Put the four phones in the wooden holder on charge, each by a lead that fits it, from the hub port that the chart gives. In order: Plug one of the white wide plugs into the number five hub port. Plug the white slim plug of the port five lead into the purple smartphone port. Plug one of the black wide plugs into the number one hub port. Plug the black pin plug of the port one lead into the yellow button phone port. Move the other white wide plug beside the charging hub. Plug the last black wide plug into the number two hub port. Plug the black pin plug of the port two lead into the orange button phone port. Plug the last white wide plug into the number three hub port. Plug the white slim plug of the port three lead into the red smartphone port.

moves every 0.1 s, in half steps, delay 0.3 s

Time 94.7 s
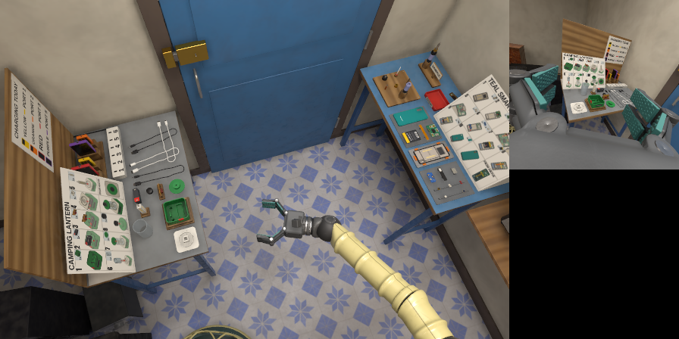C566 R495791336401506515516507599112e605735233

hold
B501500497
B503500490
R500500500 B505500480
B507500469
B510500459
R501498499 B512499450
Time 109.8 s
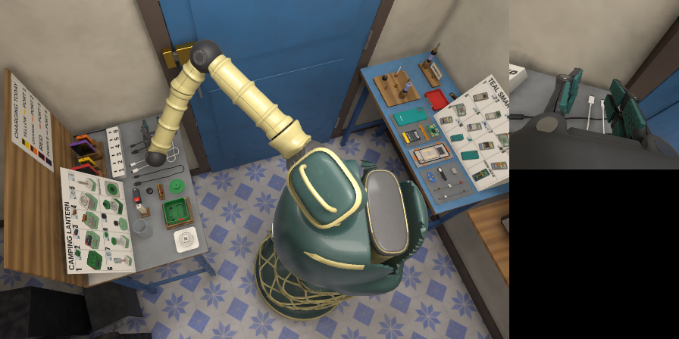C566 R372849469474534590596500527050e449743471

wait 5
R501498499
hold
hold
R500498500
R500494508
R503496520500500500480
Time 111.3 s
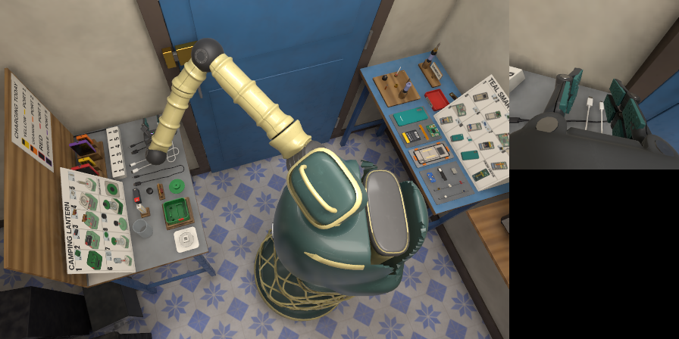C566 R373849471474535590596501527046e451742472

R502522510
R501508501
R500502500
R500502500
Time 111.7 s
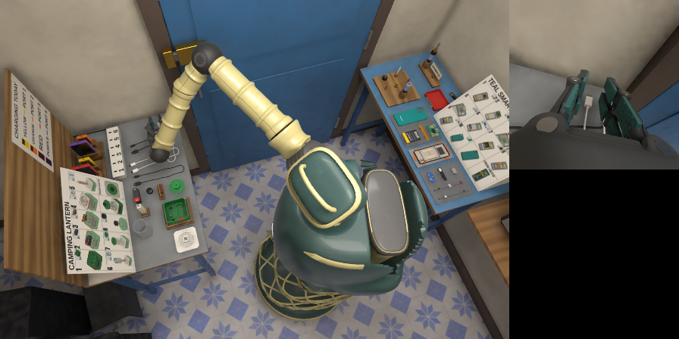C566 R373860478475535590596500527030e450749474

hold
hold
hold
R500506503500500500497
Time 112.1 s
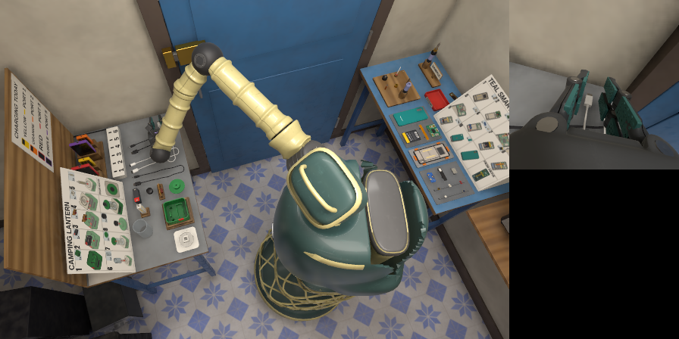C566 R373861478474535590596500527030e449750475

R500516506
R500526508
R500532506
R500528503
R501522501
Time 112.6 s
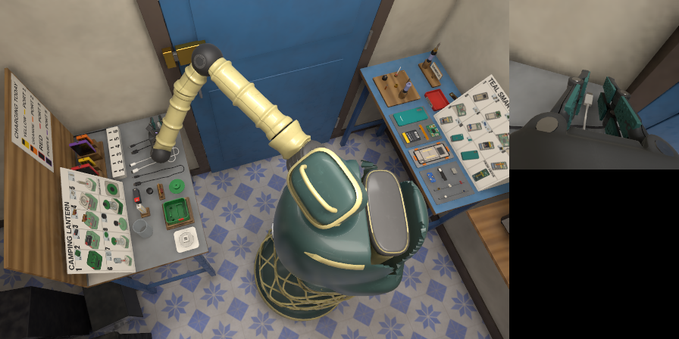C566 R373864480475535590596500527027e449752475

R500514500
R501508499
hold
hold
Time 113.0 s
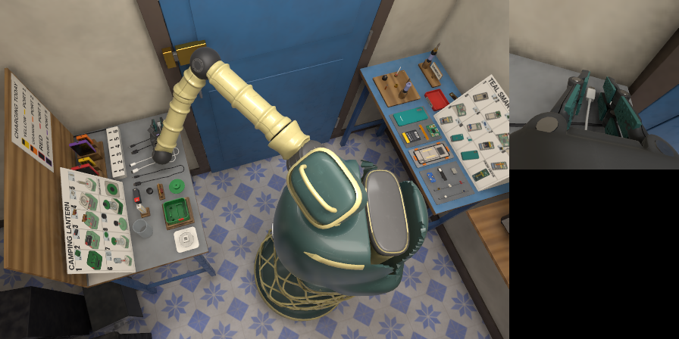C566 R373869480474534590596500527027e447755474

R501504499497498500490
R501504499497498500490
R500506497499500499474
hold
hold
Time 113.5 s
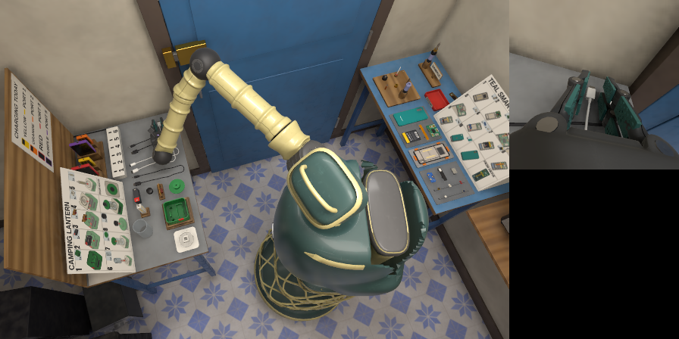C566 R373869480474534590596500528026e447755474

hold
hold
hold
R501492499497492506500
R508480500497482511500
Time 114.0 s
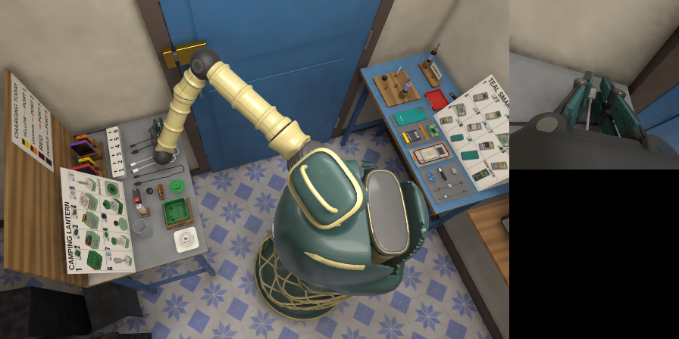C566 R373869480475534590596500527015e447756474

R517462505502472516500
R521452504503462517500
R520448502506452517500e573458548
R514448502510444515500e579456545
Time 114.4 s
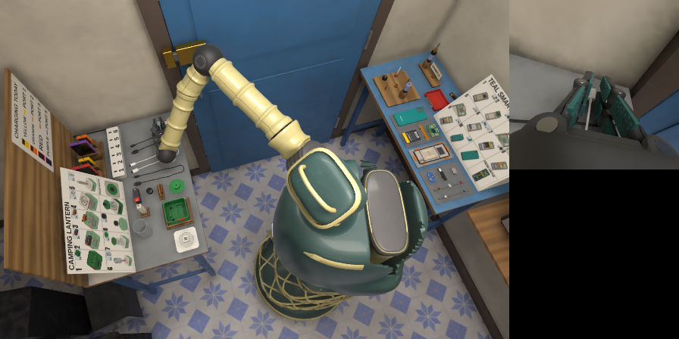C566 R375865481462533586592507538015e453752479

R506454500516440510500e572458535
R496460496518440501500e561458523
R484466493524442492500e543448505
R477472492527444487500e525448491
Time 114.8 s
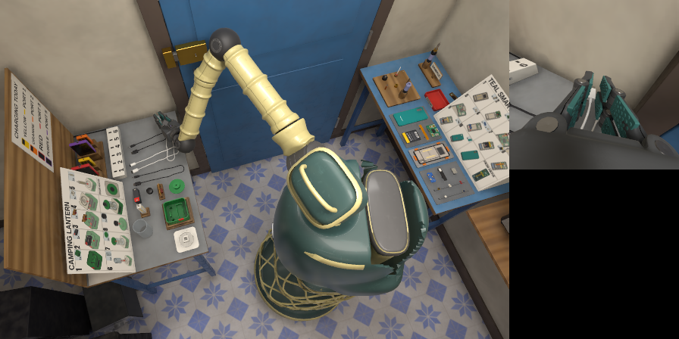C566 R377856481432524570573512567015e465745486

R470476491531448479500e509436473
R466480490532454472500e492432456
R463484487533458468500e480426440
R460484484536462465500
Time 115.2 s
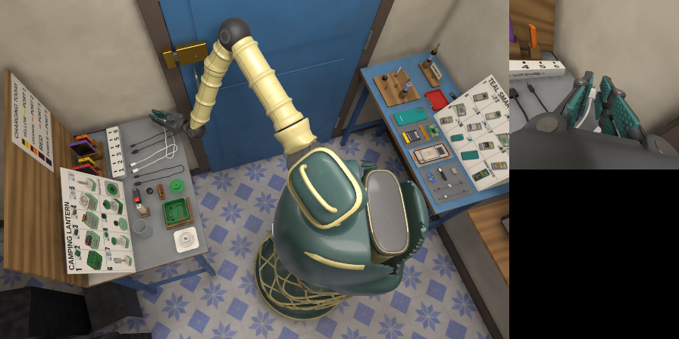C566 R374849479410519540539495592015e475735488

R461484483537466461500
R460482481536470460500
R461484480536472457500e452432391
R460486478537472455500e449440382
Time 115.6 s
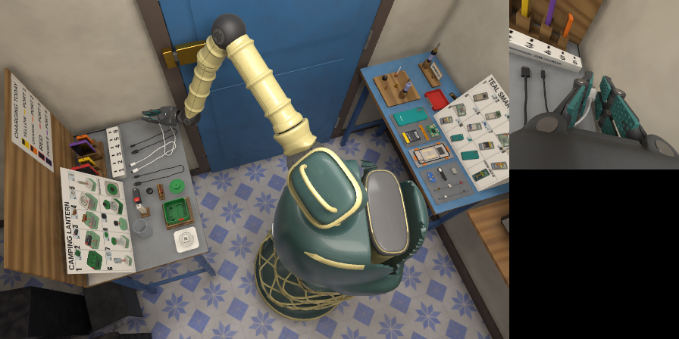C566 R366846477407533518505465593015e471720476

R458486477537474455500e450452384
R458486477536476454500e453464389
R460486476536476454500
R458488474536476454500
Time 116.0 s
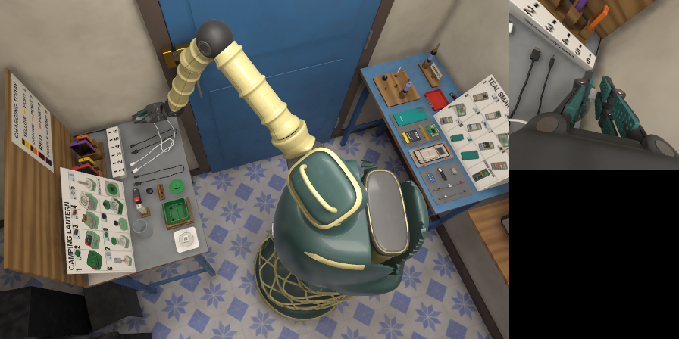C566 R356843472421560511467443575015e459704449

R458490474534474455500
R457492476534472455500
R457494476531470455500
R456494474529470455500
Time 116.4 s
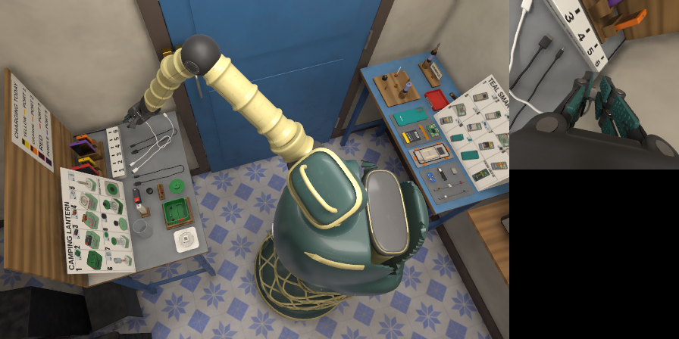C566 R347841467442580517435443550015e451701432

R457496473527466457500
R456498474526462458500
R454500473523460458500
R451502473519458460500e458560504
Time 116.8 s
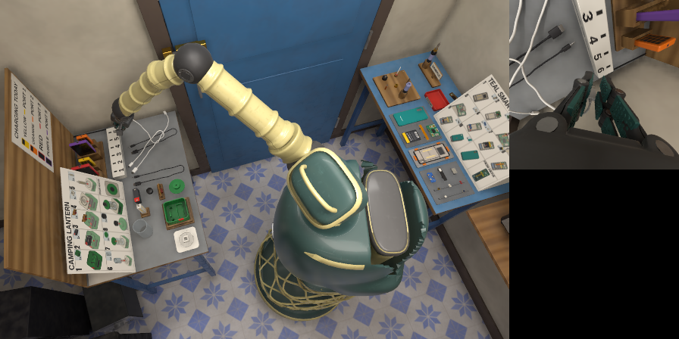C566 R339840462463590524413457524015e447705430

R453504474513462466500e459560505
R457508478509466473500
R467508482505472480500
R476506485502480486500
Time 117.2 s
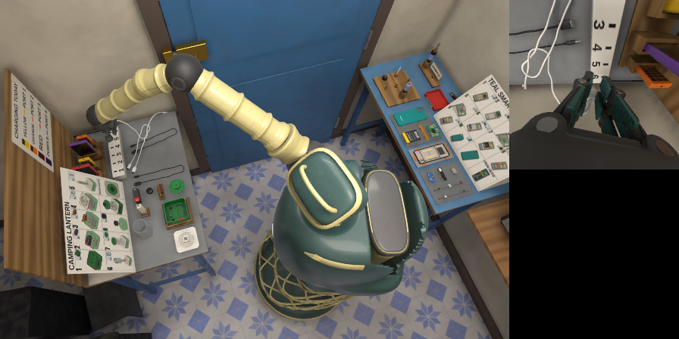C566 R329840456483594531402485491015e439716431

R484502490501490493500
R491502495501494499500
R496500496
hold
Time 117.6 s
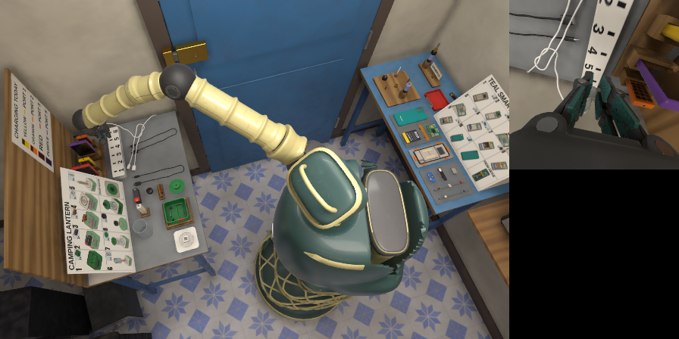C566 R322841453491594531404500472015e431727430

hold
hold
R501498499499500499500
R503498497
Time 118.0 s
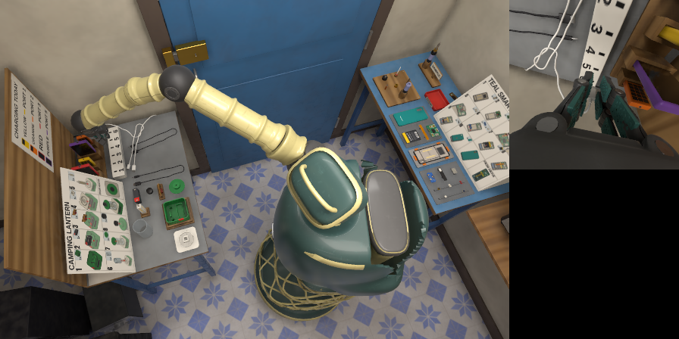C566 R321842453490594531404499471015e431727430

R508496494494500497500
R515492487489500497500
R526486478480500495500
R539482471472502492500
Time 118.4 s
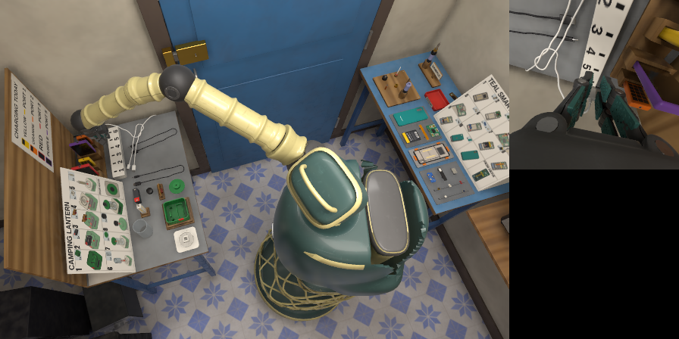C566 R321842452491595530404500471015e431727430

R547478465464502488500
R551476461460500487500e542506581
R554474458457500487500
R554472458456500486500
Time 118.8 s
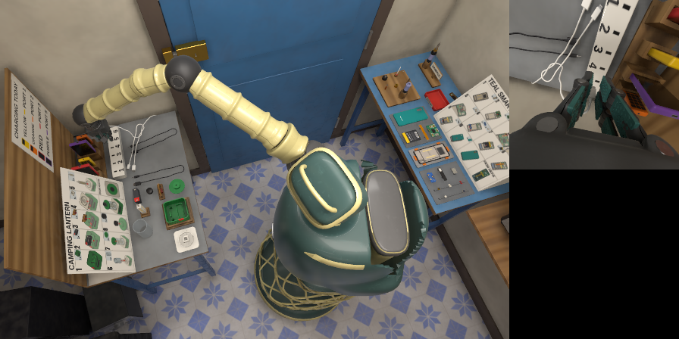C566 R329838446496599511404499472015e438725441

R553470456457500487500
R550466456462502488500
R550462456466500490500
R547456456469500489500
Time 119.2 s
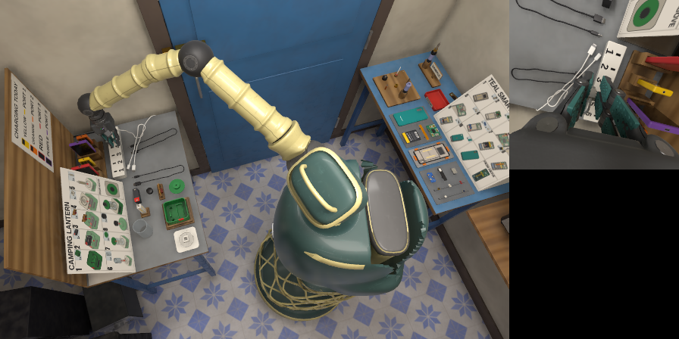C566 R339833439504599485404500471015e444726453

R544452454470500491500
R543450455473500491500e534506540
R543452458474500492500
R540448461474500492500
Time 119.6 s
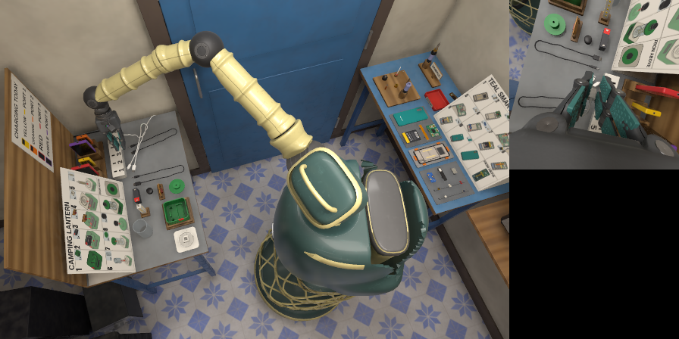C566 R350823428511591460404499472015e454726466

R536444468479500493500
R532438478486500495500
R528432491
R523426499e530474506
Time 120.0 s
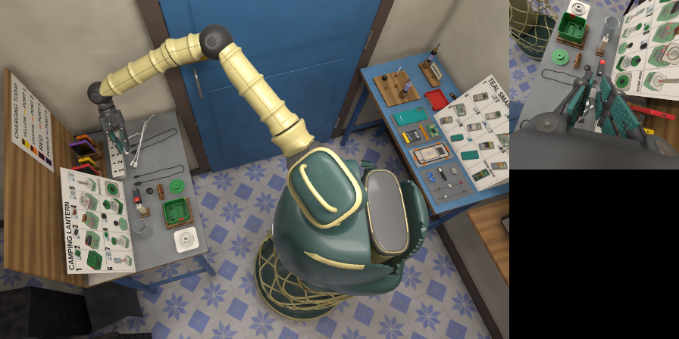C566 R358814421515583446404499472015e460727472

R519422507506498500500e531470502
R516420512507498501500
R514418514509500503500
R516418515510500501500
